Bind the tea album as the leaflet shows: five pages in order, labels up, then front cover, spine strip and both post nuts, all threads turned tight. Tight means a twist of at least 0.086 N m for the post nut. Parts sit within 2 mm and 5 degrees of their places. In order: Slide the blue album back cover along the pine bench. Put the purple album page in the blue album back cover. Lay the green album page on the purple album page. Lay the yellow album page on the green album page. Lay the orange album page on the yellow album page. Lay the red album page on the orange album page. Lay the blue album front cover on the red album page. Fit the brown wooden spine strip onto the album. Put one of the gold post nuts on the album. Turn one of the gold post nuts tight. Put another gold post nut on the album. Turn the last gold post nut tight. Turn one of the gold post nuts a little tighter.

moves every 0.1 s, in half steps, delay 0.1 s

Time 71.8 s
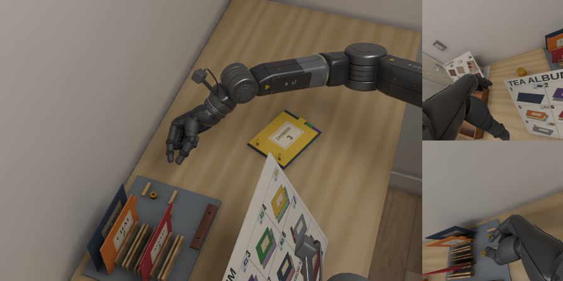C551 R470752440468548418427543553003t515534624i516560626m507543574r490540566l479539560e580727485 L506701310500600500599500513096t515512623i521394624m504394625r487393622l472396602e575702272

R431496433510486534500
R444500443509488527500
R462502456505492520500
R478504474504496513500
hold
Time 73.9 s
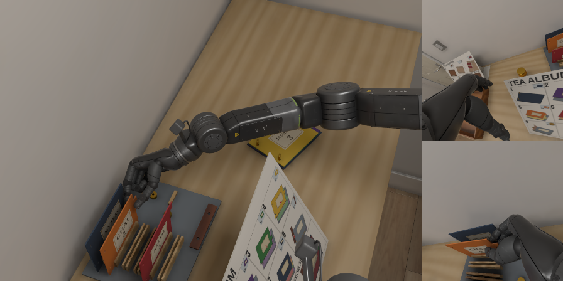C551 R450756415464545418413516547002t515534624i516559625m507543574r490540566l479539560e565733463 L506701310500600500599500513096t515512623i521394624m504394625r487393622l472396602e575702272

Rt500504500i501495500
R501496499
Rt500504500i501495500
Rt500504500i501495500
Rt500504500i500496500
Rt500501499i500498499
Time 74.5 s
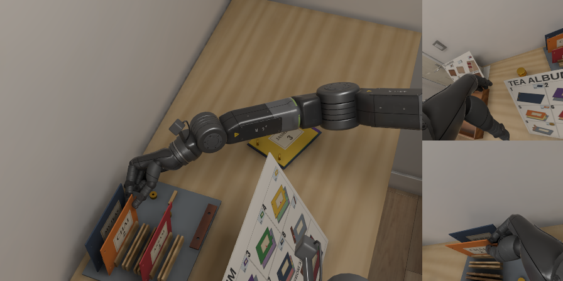C551 R450756415464545418413516547000t515538625i517554626m507543574r490540566l479539560e565733463 L506701310500600500599500513096t515512623i521394624m504394625r487393622l472396602e575702272

Rt501513495i502486494m500500499r500500498l500500499
Rt503526488i505475487m500500497r500500497l500500497
Rt505535481i507470481r500500497
Ri506471482m500500497r500500497l501500497
Rt506535482i507469481m500500497r500500497
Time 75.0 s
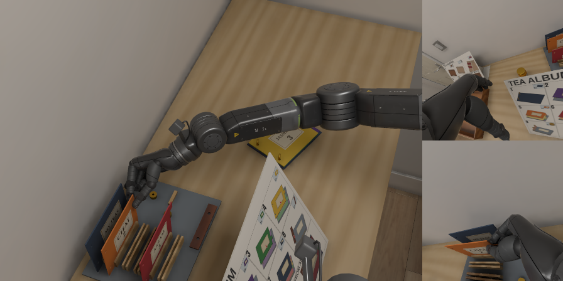C551 R450756415464545418413516547000t514540624i517550625m507543571r490540563l479539557e565733463 L506701310500600500599499513096t515512623i521394624m504394625r487393622l472396602e575702272

Rt506533483m500500497r500500497l501501498
Rm500500497r500500497l500501498
hold
Rm500500497r500501497l500500498
hold
R504490502m500500497l500501498
R507476507m500501498r499501499
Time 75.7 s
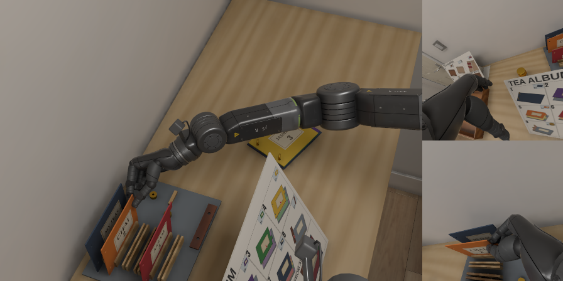C551 R450756415464545418413516547000t514540624i517551625m507543565r490541558l479540553e565733463 L506701310500600500599500513096t515512623i521394624m504394625r487393622l472396602e575702272

R507460513
R508446517499500499500
R514430517495502491500m500501499r500501499l500501499
R519412518491504481500
R530406524487506474500
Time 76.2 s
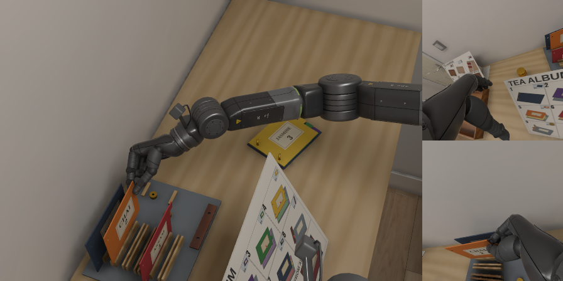C551 R451746419465545418414519547000t514540624i517551625m507545563r490542557l478541551e566729467 L506701310500600500599499513096t515512623i521394624m504394625r487393622l472396602e575702272

R546410537484508471500
R564428550482508470500
R577448562482506470500
R584468569482506470500
R587484569484506468500
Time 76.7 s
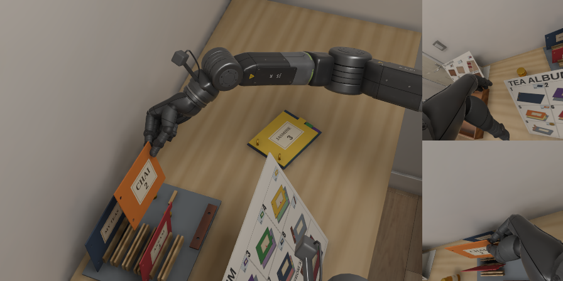C551 R464726430469541414426546549000t514540624i517551625m507545563r490543556l478542551e571719479 L506701310501600500599499513096t515512623i521394624m504394625r487393622l472396602e575702272

R587496569483506467500
R587504569481508468500
R589510570481508468500
R590518569484506468500
R589522568482506470500
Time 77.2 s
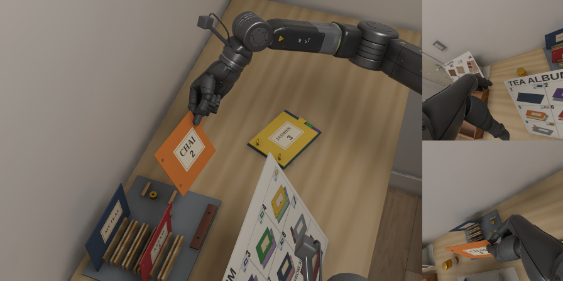C551 R487726448473535410447572544000t514540624i517551625m507545563r490543556l478542551e588715494 L506701310501600500599499513096t515512623i521394624m504394625r487393622l472396602e575702272

R587528569482506470500
R586530568482506470500
R586536568484506468500t507533483r500501500
R584538566484508468500
R583542565482508470500
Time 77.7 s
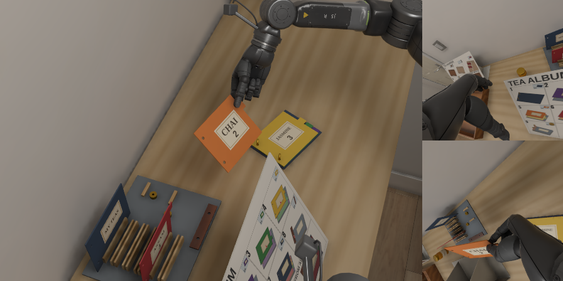C551 R509733466476528407472590535000t514540624i517551625m507545563r490543556l478542551e607707504 L506701310500600500599499513096t515512623i521394624m504394625r487393622l472396602e575702272

R582546563482508470500
R579548563482506470500
R577552562484506468500
R576558560484508468500
R571564554484508468500
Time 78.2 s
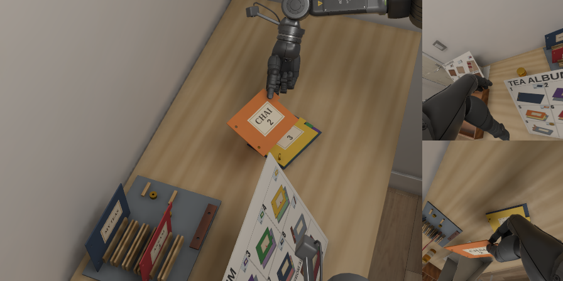C551 R530746483476520405501598521000t514541624i517551625m507545563r490543556l478542551e618696507 L506701310500600500599500513096t515512623i521394624m504394625r487393622l472396602e575702272

R565570549484508471500
R550566535488506476500
R529550519492504483500
R513530505495502489500
R506512500
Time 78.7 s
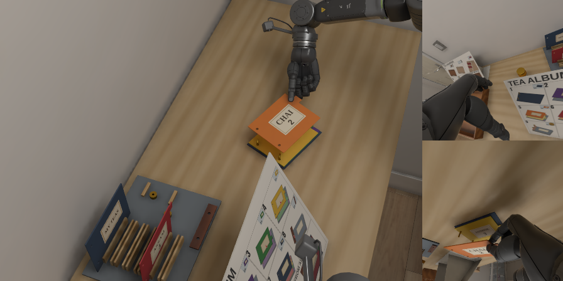C551 R543762494473514405524597507000t514541624i517551625m507545563r490543556l478542551e617699507 L506701310500600500599500513096t515512623i521394624m504394625r487393622l472396602e575702272

hold
hold
Rt508533482
hold
R500502497500498497500
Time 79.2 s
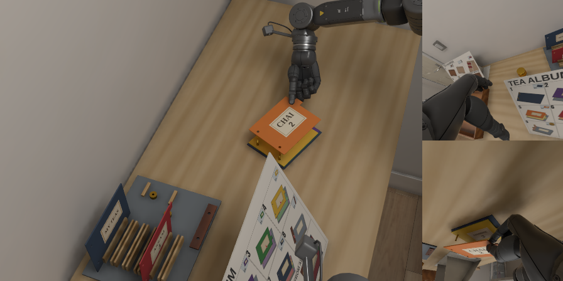C551 R544764495473514405527596506000t515540624i517551625m507545563r490543556l478542551e616701506 L506701310500600500599500513096t515512623i521394624m504394625r487393622l472396602e575702272

R500508497
R497512497500498494500
R499512499500498494500
R500506497
hold
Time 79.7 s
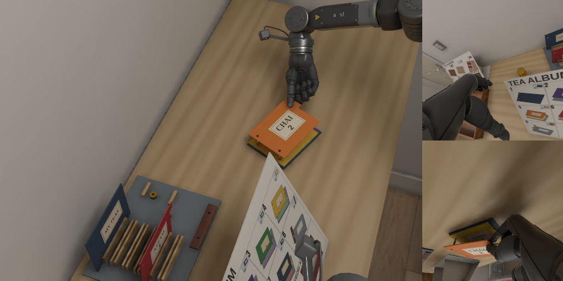C551 R543767494475515404530595507000t515540624i517551625m507545563r490543556l478542551e614705506 L506701310500600500599500513096t515512623i521394624m504394625r487393622l472396602e575702272

hold
hold
R503502500
R503506500503498500500
R503506497506498497500
R500504497510500493500
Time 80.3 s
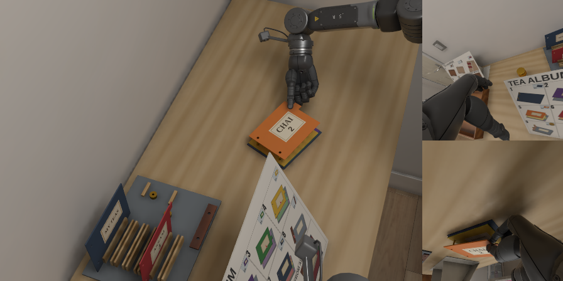C551 R544768494476516404531595508000t515540624i517551625m507545563r490543556l478542551e613706506 L506701310500600500599500513096t515512623i521394624m504394625r487393622l472396602e575702272

R500502497512500489500
R500500497512500489500
R500496497507500493500
R500496497
hold
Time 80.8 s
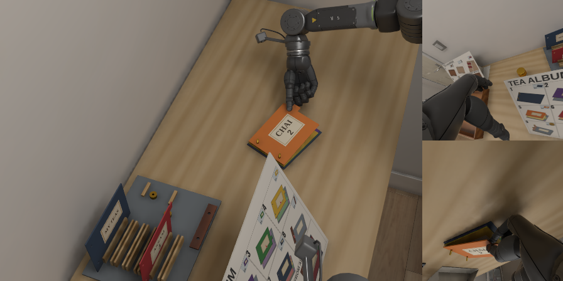C551 R543770494478525406538591516000t515540624i517551625m507545563r490543556l478542551e613706506 L506701310500600500599499513096t515512623i521394624m504394625r487393622l472396602e575702272

hold
hold
Rt504518493i503483493
R503498497t501500500i500499500
Rt500499500i500501500
Rt500498500
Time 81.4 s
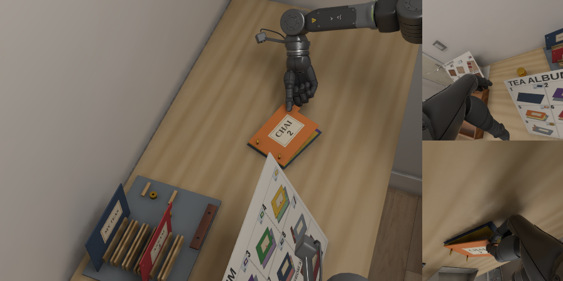C551 R543770494478525406538591516000t515538624i517553626m507545563r490543556l478542551e613706506 L506701310500600500599500513096t515512623i521394624m504394625r487393622l472396602e575702272

Rt500499499i500501499
Rt500498499i499502499
Rt501496500i499506499m500499504r500498503l500499503
Ri499507500r500499503
R501498499507500499500t500498501i499504501m500499507r500498507l501498506
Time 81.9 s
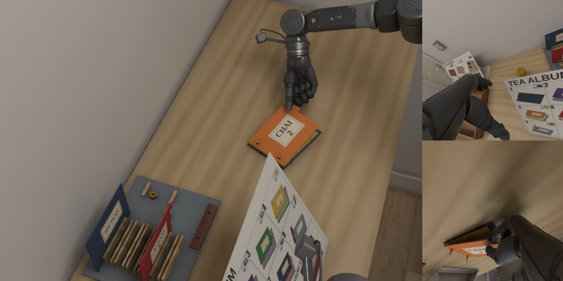C551 R543770494478525406538591516001t515535624i516557625m507545565r490542558l478541552e613706506 L506701310500600500599500513096t515512623i521394624m504394625r487393622l472396602e575702272

R502500496516500496500m500500504l500499503
R503500497526500495500m499501504r500500504
R507500499530500494500m499500502r500500502l500500502
R514500509523500495500m500500502r500500502
R522498520511500497500m500500502
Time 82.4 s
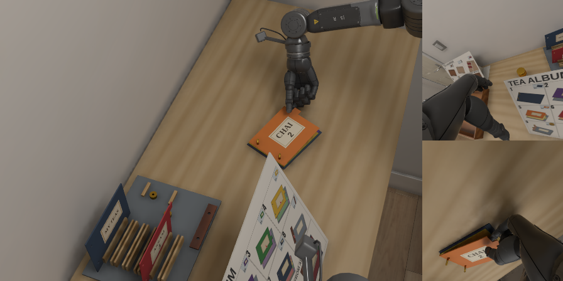C551 R544771494479543412541585532003t515534624i516560626m506544571r490541564l478540557e615702506 L506701310500600500599500513096t515512623i521394624m504394625r487393622l472396602e575702272

R529492528m500500502r500499501l501500501
R530478529l501500501
R512466510503496506500m500499501
R479458475507492519500l500499501
R452460446509488530500
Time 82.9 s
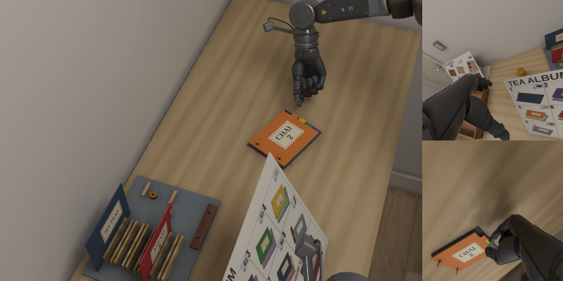C551 R548767499480546413538585536003t515534624i516559626m506544574r490540566l479540559e619696507 L506701310500600500599500513096t515512623i521394624m504394625r487393622l472396602e575702272

R441468432512486533500
R437474430512484533500
R436478429510484534500
R437482430510484534500
R434480427512484536500
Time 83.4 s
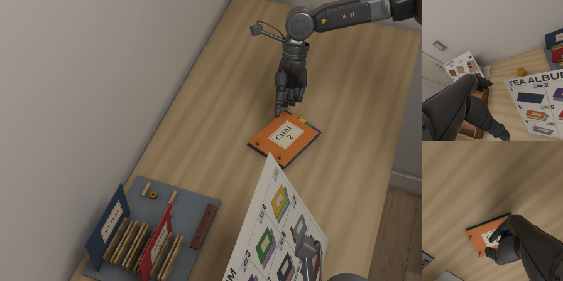C551 R532760482478548415507588548003t515534624i516559626m506543574r490540566l479539559e619695507 L506701310501600500599499513096t515512623i521394624m504394625r487393622l472396602e575702272

R436482429510486534500
R437482427510486534500
R436484426510486534500
R434484425512486536500
R433484423510486537500e459540486
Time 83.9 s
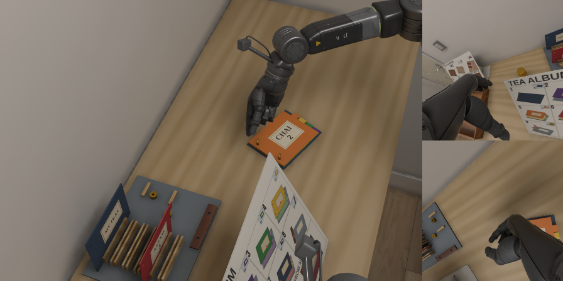C551 R514757463475549417473579555003t515534624i516559626m506543574r490540566l479539559e612704506 L506701310500600500599500513096t515512623i521394624m504394625r487393622l472396602e575702272

R436484426512486536500
R437486427512486536500
R437488425512484536500
R437488427510484534500
R437488427510486534500
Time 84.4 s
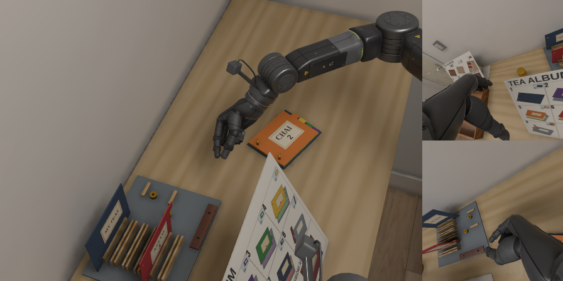C551 R496753444471548417442560555003t515534624i516559626m506543574r490540566l479539559e600716500 L506701310500600500599500513096t515512623i521394624m504394625r487393622l472396602e575702272

R437490427512486536500
R438492426512486536500
R437494425512486536500
R438498426510486534500
R448500433509488530500
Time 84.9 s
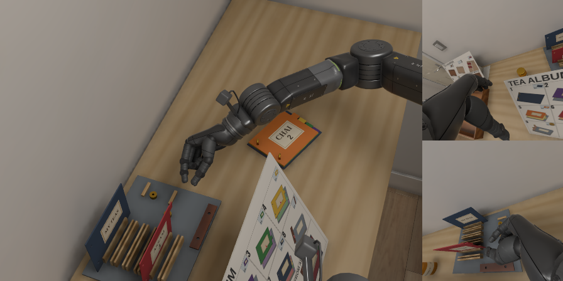C551 R479751425467547418420532550003t515534624i516559626m506543574r490540566l479539559e586727489 L506701310500600500599500513096t515512623i521394624m504394625r487393622l472396602e575702272

R465504451506492521500
R480504470505496514500
hold
hold
R503498500500500500500
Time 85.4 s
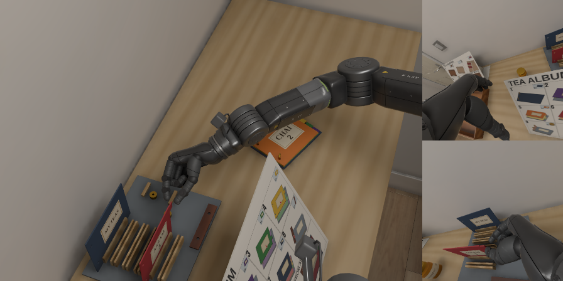C551 R472752415466546418413518547003t515534624i516559626m506543574r490540566l479539559e579732481 L506701310500600500599500513096t515512623i521394624m504394625r487393622l472396602e575702272

hold
hold
hold
hold
R505500490503500506500
R503504480504500510500
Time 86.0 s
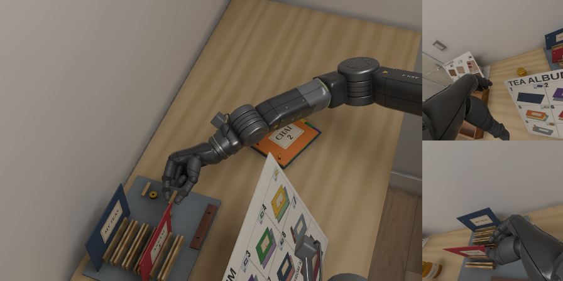C551 R472752415465546418413518547003t515534624i516559626m506543574r490540566l479539559e579732481 L506701310500600500599500513096t515512623i521394624m504394625r487393622l472396602e575702272

R498510472503500509500
R492512469
R492512471
R495510477501500501500
R498504486
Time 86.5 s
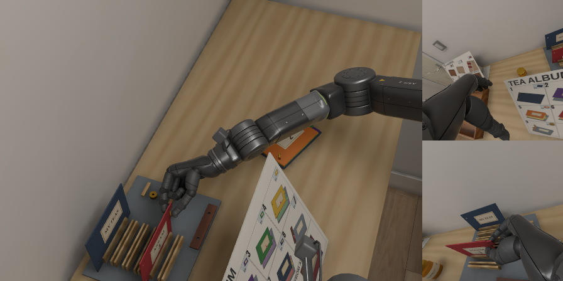C551 R470756409463545419413513547003t515534624i516559626m506543574r490540566l479539559e578737477 L506701310501600500599499513096t515512623i521394624m504394625r487393622l472396602e575702272

R500500494
hold
hold
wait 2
Rt500505500i501494500
hold
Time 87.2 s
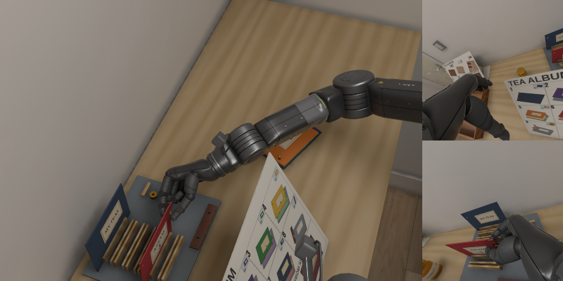C551 R470756408463546419412512547001t515535624i516558626m506543574r490540566l479539559e577737476 L506701310500600500599500513096t515512623i521394624m504394625r487393622l472396602e575702272

Rt500505500i501493500
Rt500505500i500495499
Rt500503500i500499500
Rt501512495i502487495m500500499r500500499l500500499
R501496499t503524488i505474487m500500497r500500497l501500498
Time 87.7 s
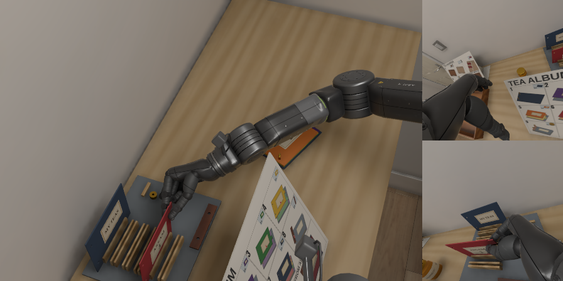C551 R470756408463546419412512547000t515539625i516554626m506543574r490540566l479539559e577737476 L506701310500600500599500513096t515512623i521394624m504394625r487393622l472396602e575702272

Rt505532482i508465479l501501497
R504488502i507467481m500500497r500500497
R507474507t505532483i507468481m500500497r500500497l501500497
R509460516499500499500m500500497r500500497l500500498
R514452520497500497500m500500497r500500497l500500498
R524456535493502490500m500500497r500500497l500500498
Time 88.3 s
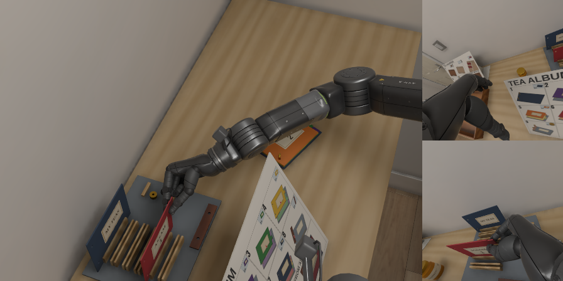C551 R471751410463545419413513547000t514541624i517551625m506543568r490540560l479539555e578734479 L506701310500600500599500513096t515512623i521394624m504394625r487393622l472396602e575702272

R542472551488506478500
R556488565484508468500m500500497r500501498l500501498
R562498568483508467500
R563502570483508467500
R564504571481508466500t506531483m500501499r499501499l500501499
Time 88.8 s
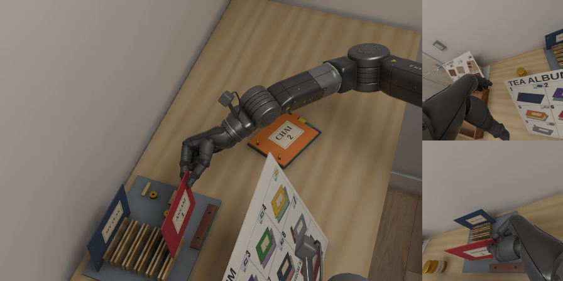C551 R481746423467543416420535549000t514541623i517551625m506544564r491540557l479540552e586727489 L506701310500600500599500513096t515512623i521394624m504394625r487393622l472396602e575702272

R564506571481508466500
R562506568483508467500
R562508571481508466500m500501499r500502499
R562508571481508466500
R562510571481508466500
